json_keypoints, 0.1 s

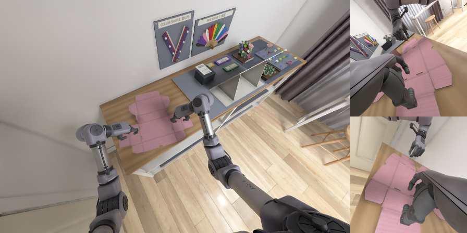R 534 -153 831, 4 12 -99, 23 97 12, 24, tips 16 20 108, 23 73 109, 5 44 75, -11 40 66, -27 38 60. L 535 152 832, 3 -12 -99, -23 97 -13, 23, tips 15 -20 108, 23 -73 110, 5 -43 74, -11 -40 66, -27 -37 60. Base. Camera 223 -21 1490, 46 -15 -87, -32 -95 0
{"right": {"points": [529.9, -166.6, 950.6, 529.3, -173.7, 828.8, 539.2, -131.4, 834.2], "thumb": [15.7, 19.7, 108.2], "index": [23.3, 72.9, 109.3], "middle": [5.0, 44.0, 74.8], "ring": [-11.3, 40.1, 66.4], "little": [-27.0, 37.6, 60.0]}, "left": {"points": [530.7, 166.9, 950.8, 529.9, 172.9, 829.0, 539.8, 131.0, 834.6], "thumb": [15.5, -19.8, 108.3], "index": [23.3, -73.3, 109.8], "middle": [5.0, -43.1, 74.4], "ring": [-11.3, -40.1, 66.1], "little": [-27.0, -37.5, 59.5]}, "base": [0.0, 0.0, 0.000]}

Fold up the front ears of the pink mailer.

{"right": {"points": [489.1, -169.1, 929.8, 487.0, -177.8, 808.1, 496.2, -135.3, 812.8], "thumb": [16.0, 20.2, 107.9], "index": [23.2, 73.1, 109.3], "middle": [5.0, 44.0, 74.7], "ring": [-11.3, 40.1, 67.0], "little": [-27.0, 37.4, 60.3]}, "left": {"points": [489.4, 169.3, 930.0, 487.0, 177.1, 808.3, 496.2, 134.8, 813.2], "thumb": [16.1, -18.9, 108.2], "index": [23.5, -73.8, 109.2], "middle": [5.0, -43.0, 74.1], "ring": [-11.3, -39.3, 66.1]}}
